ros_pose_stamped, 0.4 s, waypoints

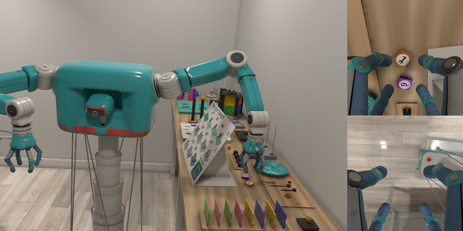R 409 -196 127, 0 0 -100, -78 62 0, 67, tips 0 -40 123, 41 0 123, 0 40 123, -40 0 123. L 179 648 85, 1 0 -100, 74 -68 0, 52, tips 0 33 123, 32 0 123, 0 -32 123, -32 0 123. Base. Camera 1431 373 665, -96 -5 -29, -7 100 6
right_pose: {position: {x: 0.4095, y: -0.1957, z: 0.1269}, orientation: {x: -0.433, y: 0.901, z: 0.001, w: 0.003}}
right_gripper: {position: 0.0667}
right_thumb: {thumb_x: 0.0000, thumb_y: -0.0403, thumb_z: 0.1232}
right_index: {index_x: 0.0408, index_y: 0.0000, index_z: 0.1231}
right_middle: {middle_x: 0.0000, middle_y: 0.0398, middle_z: 0.1226}
right_ring: {ring_x: -0.0401, ring_y: 0.0000, ring_z: 0.1229}
left_pose: {position: {x: 0.1793, y: 0.6485, z: 0.0854}, orientation: {x: 0.916, y: 0.402, z: 0.002, w: 0.002}}
left_gripper: {position: 0.0517}
left_thumb: {thumb_x: 0.0000, thumb_y: 0.0326, thumb_z: 0.1233}
left_index: {index_x: 0.0323, index_y: 0.0000, index_z: 0.1231}
left_middle: {middle_x: 0.0000, middle_y: -0.0325, middle_z: 0.1231}
left_ring: {ring_x: -0.0322, ring_y: 0.0000, ring_z: 0.1231}
base: {forward: 0.0000, left: 0.0000, turn_left: 0.000}

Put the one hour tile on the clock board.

right_pose: {position: {x: 0.4095, y: -0.1956, z: 0.1270}, orientation: {x: -0.433, y: 0.901, z: 0.001, w: 0.003}}
right_gripper: {position: 0.0670}
right_index: {index_x: 0.0402, index_y: 0.0000, index_z: 0.1234}
right_middle: {middle_x: 0.0000, middle_y: 0.0402, middle_z: 0.1226}
right_ring: {ring_x: -0.0397, ring_y: 0.0000, ring_z: 0.1229}
left_pose: {position: {x: 0.1718, y: 0.6491, z: 0.0035}, orientation: {x: 0.911, y: 0.413, z: -0.005, w: 0.002}}
left_gripper: {position: 0.0521}
left_index: {index_x: 0.0326, index_y: 0.0000, index_z: 0.1236}
left_middle: {middle_x: 0.0000, middle_y: -0.0329, middle_z: 0.1236}
left_ring: {ring_x: -0.0326, ring_y: 0.0000, ring_z: 0.1236}
